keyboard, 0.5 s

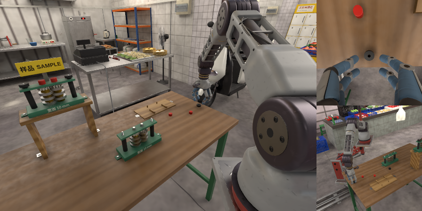R 272 472 911, 1 100 0, -63 0 77, 48, tips 19 -32 147, 18 32 147, -18 32 147, -18 -32 147. Base. Camera 516, -1 49 87, 100 2 0

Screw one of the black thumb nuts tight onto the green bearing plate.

> f1 w1 x1
